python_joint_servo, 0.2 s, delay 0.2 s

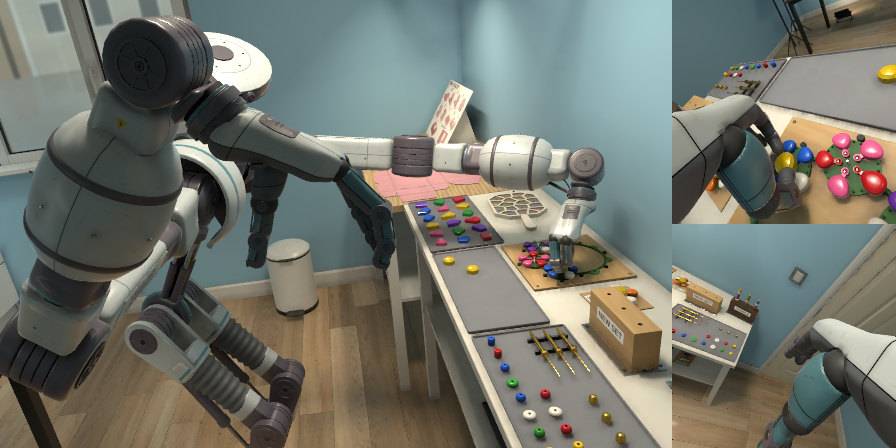R joints 16 82 65 97 87 -105 0, 475 -703 1300, 0 0 -100, 100 0 0, 119, tips 21 -14 152, 30 130 154, 6 130 155. L joints 109 7 -77 30 112 -90 -95, 902 14 878, 0 1 -100, 43 90 1, 13, tips 28 -34 134, 26 -79 136, 9 -56 79. Torso joints 408. Camera 611 -1231 1546, -19 91 -37, 98 15 -13
right.servo_j([0.288, 1.435, 1.131, 1.698, 1.515, -1.830, 0.005])
right.gripper.move(0.119)
right.move_thumb(0.021, -0.014, 0.152)
right.move_index(0.030, 0.130, 0.154)
right.move_middle(0.006, 0.130, 0.155)
left.servo_j([1.909, 0.131, -1.350, 0.524, 1.951, -1.572, -1.655])
left.gripper.move(0.013)
left.move_thumb(0.028, -0.034, 0.134)
left.move_index(0.026, -0.079, 0.136)
left.move_middle(0.009, -0.056, 0.079)
torso.move(0.408)

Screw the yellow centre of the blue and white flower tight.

right.servo_j([0.288, 1.435, 1.131, 1.701, 1.515, -1.831, 0.008])
left.servo_j([1.892, 0.241, -1.366, 0.729, 1.961, -1.408, -1.392])
left.gripper.move(0.018)
left.move_thumb(0.029, -0.030, 0.135)
left.move_index(0.025, -0.084, 0.135)
left.move_middle(0.009, -0.056, 0.080)
